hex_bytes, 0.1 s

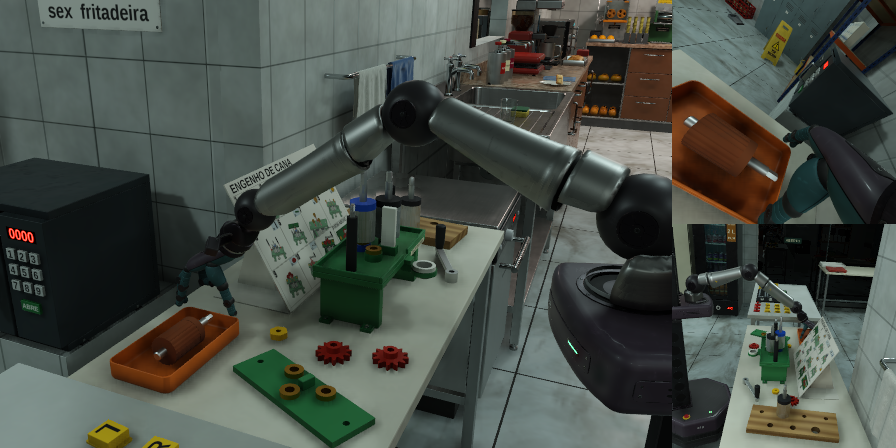R -247 578 1118, 1 100 0, -91 1 41, 96, tips 15 -12 123, 24 106 124, 6 106 126, -10 40 66, -22 39 59. Base. Camera 1380, 0 34 94, 100 -1 0

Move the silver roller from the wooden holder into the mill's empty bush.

7E77E17E780080080013A7FF86580C80378B7FC802788801800800800800800800800800800
